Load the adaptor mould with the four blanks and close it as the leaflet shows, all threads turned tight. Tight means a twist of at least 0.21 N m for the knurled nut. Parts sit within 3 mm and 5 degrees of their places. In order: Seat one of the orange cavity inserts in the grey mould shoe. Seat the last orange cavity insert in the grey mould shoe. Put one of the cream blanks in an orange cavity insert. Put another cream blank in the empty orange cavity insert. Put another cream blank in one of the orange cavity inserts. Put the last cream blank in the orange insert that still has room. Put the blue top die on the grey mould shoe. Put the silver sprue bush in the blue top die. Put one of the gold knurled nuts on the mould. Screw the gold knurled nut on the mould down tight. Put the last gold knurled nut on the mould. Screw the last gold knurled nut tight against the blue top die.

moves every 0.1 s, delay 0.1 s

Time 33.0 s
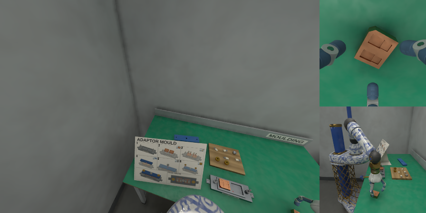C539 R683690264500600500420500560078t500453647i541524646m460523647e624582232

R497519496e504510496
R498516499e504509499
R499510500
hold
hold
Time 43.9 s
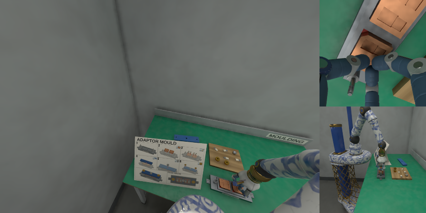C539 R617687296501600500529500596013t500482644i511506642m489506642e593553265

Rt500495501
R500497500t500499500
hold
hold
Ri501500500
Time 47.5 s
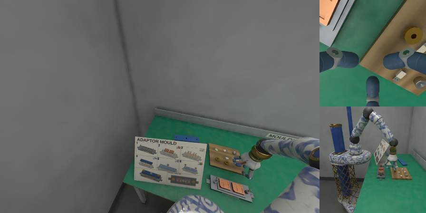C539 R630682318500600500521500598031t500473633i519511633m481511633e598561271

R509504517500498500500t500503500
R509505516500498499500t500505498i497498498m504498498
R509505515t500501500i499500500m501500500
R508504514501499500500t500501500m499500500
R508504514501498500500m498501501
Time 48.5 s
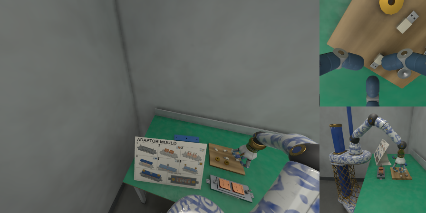C539 R639687333500600500516500599026t500479632i518510632m482510633e604573280

R505504508
R504504507
R503504506
R502504504500499499500
R502504503
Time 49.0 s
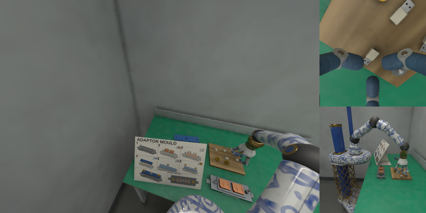C539 R641689337500600500515500599026t500479632i518510632m482510633e605578283

R501505502
R501504501
R500502500
hold
hold
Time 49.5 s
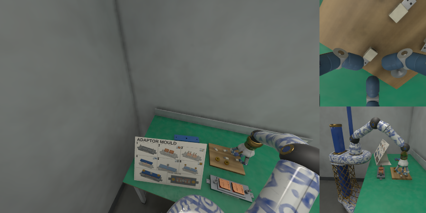C539 R642691338500600500514500599026t500479632i518510632m482510633e605579284

hold
hold
hold
R500501499
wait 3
R500505500501499501500
R499511500501498501500
R499513500
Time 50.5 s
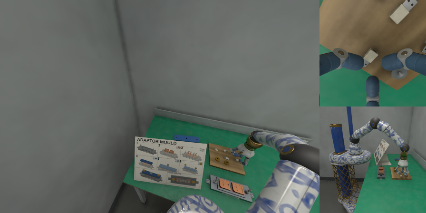C539 R642692338500600500514500599026t500479632i518510632m482510633e606580284

R499511500
R500507500
hold
hold
hold
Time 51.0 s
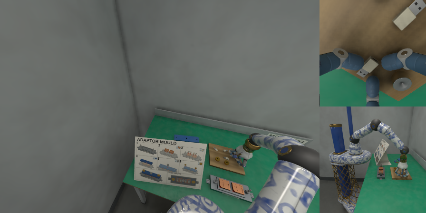C539 R641697338499600501512500599026t500479632i518510632m482510633e607583285

R500501500
R500503500
R500505500
R500505500
R500505500500499499500
R500504500
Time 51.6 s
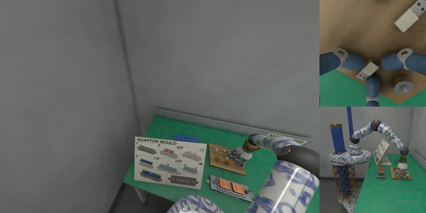C539 R641699338499600500512500599026t500479632i518510632m482510633e607584285

R500500500500500500500
hold
hold
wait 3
R500498500
R500497500t500502500i498499500m502499500
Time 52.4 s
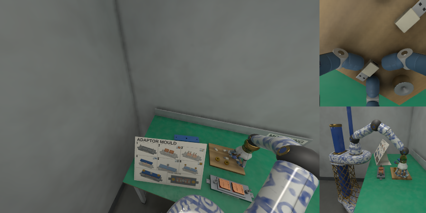C539 R641699338500600500512500599026t500479632i518510632m482510632e607584285

Rt500505500i496498500m504498500
Rm504497500
Rt500504500i496498500m504498500
Rt500500499i498499499m502499498
Rt500500499i498499499m502499498
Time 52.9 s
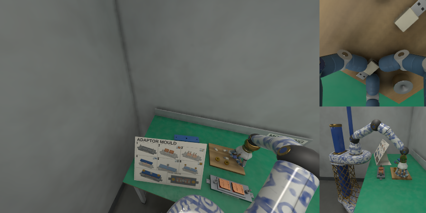C539 R641698338500600501512500599017t500484632i514508632m485508633e607584285

Rt500501499i498499499m503498498
hold
Rm502498500
hold
Ri499499499
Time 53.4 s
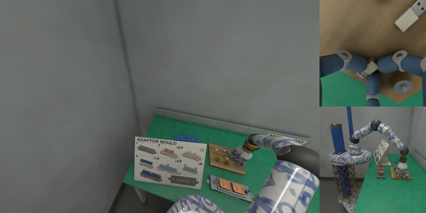C539 R641698338500600501512499599016t500484632i513508632m486508632e607583285

R500498500
R500490500500499500500
R498481498500496500500
R486478487500486500500
R472480476500474500500
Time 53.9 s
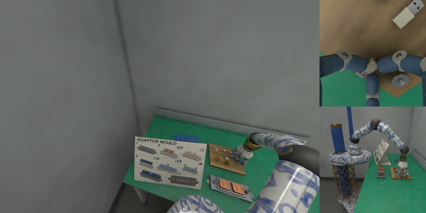C539 R641694338500600501509499600015t500484632i513507631m486508633e606581284

R462483468499464500500
R458487465499458500500
R458491464499454500500
R458492464500453500500
R458492464499453501500
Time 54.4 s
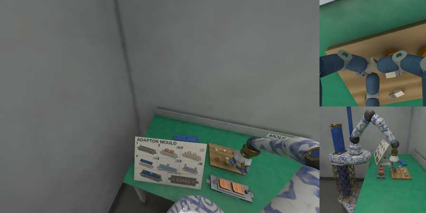C539 R623686322501600501447500585015t500484632i513507631m486508633e601563272

R458492464499453501500
R458493464499456501500
R459496465499461501500
R468505473499472501500
R479515483500482500500
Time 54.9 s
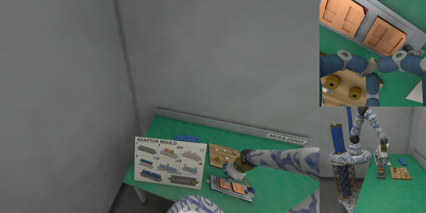C539 R601683304501600501402500521015t500484632i513507631m486508633e593551260

R490519493500491500500
R496518497499497501500i500499500m502498498
R500511499
hold
hold
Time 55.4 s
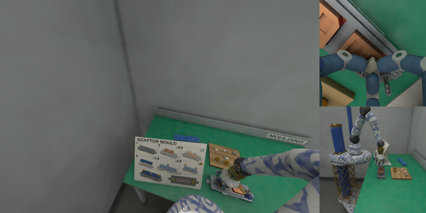C539 R595690299500600500400500504015t500484632i513507631m486508633e594554265

hold
R500502501500498500500
R500504501500496500500
R499504500500497500500
R500504499
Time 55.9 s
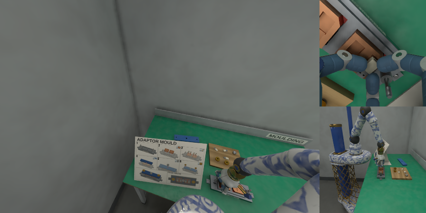C539 R595691299500600500400500502015t500484632i513507632m487508632e594555266

hold
R500501500
hold
hold
Rm501499499
Rt500499500m501500500
